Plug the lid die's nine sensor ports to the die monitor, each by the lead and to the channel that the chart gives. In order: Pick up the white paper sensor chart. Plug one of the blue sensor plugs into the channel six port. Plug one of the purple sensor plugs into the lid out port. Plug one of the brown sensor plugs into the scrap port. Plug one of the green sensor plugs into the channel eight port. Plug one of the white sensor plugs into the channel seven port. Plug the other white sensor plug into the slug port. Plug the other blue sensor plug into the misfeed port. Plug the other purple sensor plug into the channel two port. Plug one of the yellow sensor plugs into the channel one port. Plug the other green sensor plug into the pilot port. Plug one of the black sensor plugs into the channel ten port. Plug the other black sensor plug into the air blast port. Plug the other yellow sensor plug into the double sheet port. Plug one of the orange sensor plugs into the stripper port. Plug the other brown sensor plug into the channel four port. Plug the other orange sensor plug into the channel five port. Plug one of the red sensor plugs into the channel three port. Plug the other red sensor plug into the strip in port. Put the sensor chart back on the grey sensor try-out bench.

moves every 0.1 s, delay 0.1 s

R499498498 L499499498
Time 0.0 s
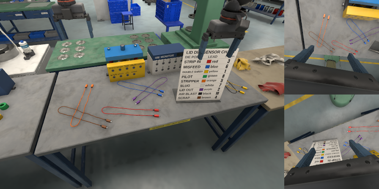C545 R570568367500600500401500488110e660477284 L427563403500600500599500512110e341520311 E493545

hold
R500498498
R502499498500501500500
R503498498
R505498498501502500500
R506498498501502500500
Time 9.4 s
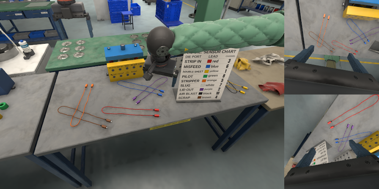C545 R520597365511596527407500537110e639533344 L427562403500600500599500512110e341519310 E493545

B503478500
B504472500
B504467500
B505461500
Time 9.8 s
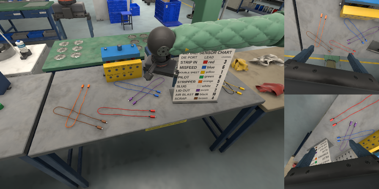C545 R520597365511596527407500537110e640533344 L428562403500600500599500512110e342519311 E493545

B505456500
R500498498 B506450500
B506446500
B507443499
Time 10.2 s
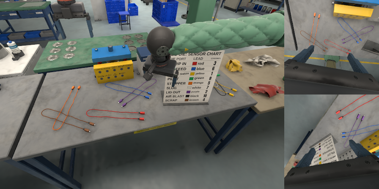C545 R520597365511596527407500537110e640533344 L427562403500600500599500512110e342519310 E493545

B507440499
B508436500
B508436500
B508435499
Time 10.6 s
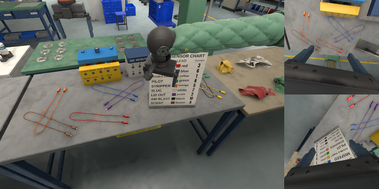C545 R520597365511596527407500537110e639533344 L427562403500600500599500512110e341519311 E493545

B508435499
B508434500
B508434500
B508435500
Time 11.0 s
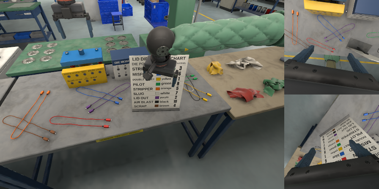C545 R520597365511596527407500537110e639533344 L427562403500600500599500512110e341519310 E493545

B508436499
B508440500
B507444500
B506446500
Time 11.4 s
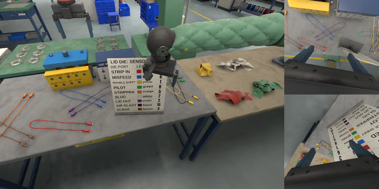C545 R519597365511596527407500537110e638533344 L427562403500600500599500512110e340519310 E493545

B506451499
B506455500
B505460500
B504467500
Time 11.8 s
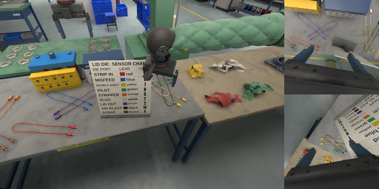C545 R519597365511596527407500537110e638533344 L427562403500600500599500512110e340519310 E493545

B503472499
B502478500
B502484500
B502491500
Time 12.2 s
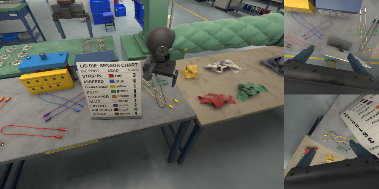C545 R519597365511596527407500537110e638533344 L427562403500600500599500512110e340519310 E493545

hold
hold
hold
hold
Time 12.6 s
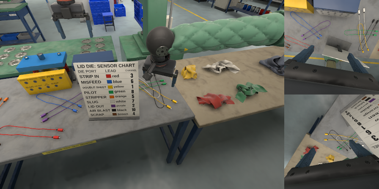C545 R519597365511596527407500537110e638533344 L427562403500600500599500512110e340519310 E493545

hold
hold
hold
hold
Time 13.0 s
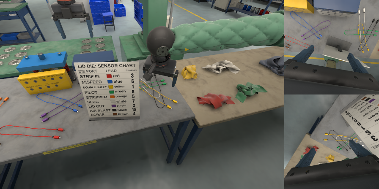C545 R520597365511596527407500537110e639533344 L427562403500600500599500512110e341519310 E493545

hold
E506500
E527500
E557500
E585500
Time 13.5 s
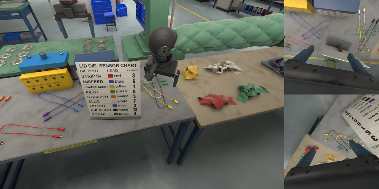C545 R523597364512596527408500539110e642533341 L431562405500600500600500510110e343519314 E494545

E596500
E582500
E553500
hold
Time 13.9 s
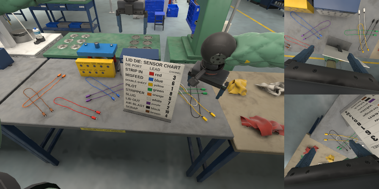C545 R568597347520596521427500568110e671533285 L496562417500600500597500475110e382519362 E514545

hold
hold
hold
hold
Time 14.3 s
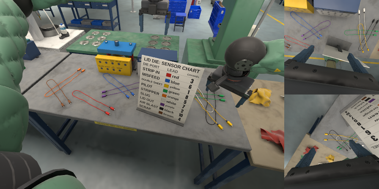C545 R579597340522596519434500575110e676533268 L514562416500600500594500466110e395519372 E519545

hold
R495493502500503502490 L493498496
R488486507499508503472 L484497493501500500500
R477476515498515506500 L469495489502500499500
R468469522497521509476 L457494485503500498500
R460464529496527510500e472487541 L446494482504500498500e453507478
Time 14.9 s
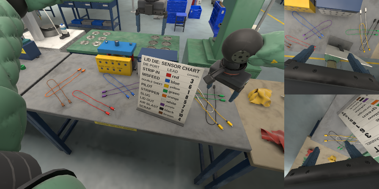C545 R574592344520597516442498582082e672531273 L508561414500600501594500466110e388520370 E519545

R457465533495529510484e467486544 L442494480504500499500
R455468539494531510500e463489547 L439492478504500499500
R457474542493532510496e460494547 L440492478504500499500
R459485543492532508500 L443493479504500499500
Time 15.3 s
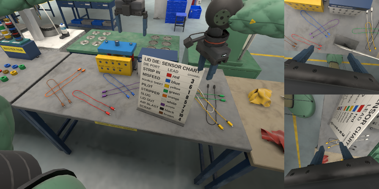C545 R558578358509600503480499598049e661524290 L485559407503600507594500466110e366522358 E519545

R459492546491532507500 L442492478504500499500
R462502544491529506500 L443493478504500499500
R466507539492526505500 L444492479504500498500
R475510529493519503500 L447492480504500499500
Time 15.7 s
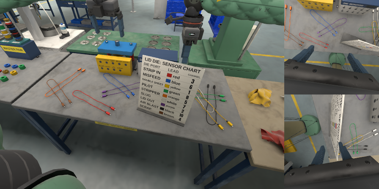C545 R542575377497599488523512597045e645525307 L461557399505599514594500466110e346530341 E519545

R485508518495512501500 L453493481503500499500
R495504507 L467494485502500500500
R500501501 L479495489501500500500
R502499499501500501500e495501504 L492496495
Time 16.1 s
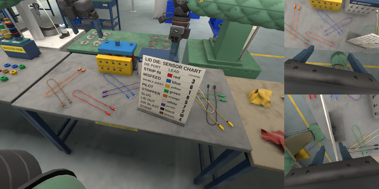C545 R534578386492598481542520589045e638528315 L442555392507598518594500466110e332538325 E519545

R502499499 L498498498
hold
hold
hold
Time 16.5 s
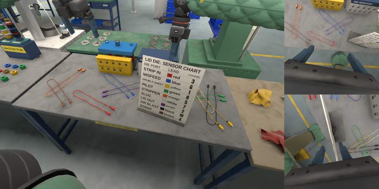C545 R534579386491598482542520589045e637527315 L440555391507598518594500466110e330539324 E519545

hold
L501497497
R502498497 L502496496
hold
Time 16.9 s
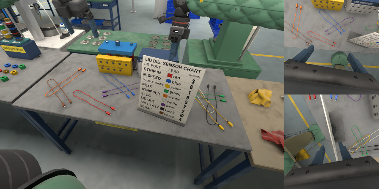C545 R534579386491598482541520589045e637527315 L440555391507598518594500466110e330539323 E519545

R502499498
hold
hold
R500504497
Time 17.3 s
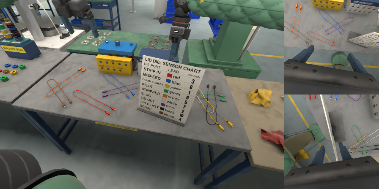C545 R535579386491598482541520589045e638527315 L440554391507598518594500466110e330539323 E519545

R499511496500500500491
R499520495
R498527494500500499480
R498530493 L501498498
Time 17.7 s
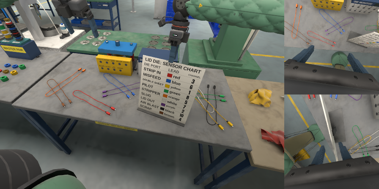C545 R534583385491598482541520589037e638530315 L440554391507598518594500466110e330539323 E519545

R498529493500500500495
R499523494
R499516495
R499507496
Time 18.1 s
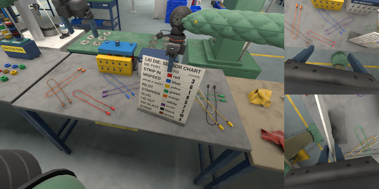C545 R533595383492598482542520589020e639536316 L440554391507598518594500466110e330539323 E519545

R500502497
hold
R501499498500500500480
hold
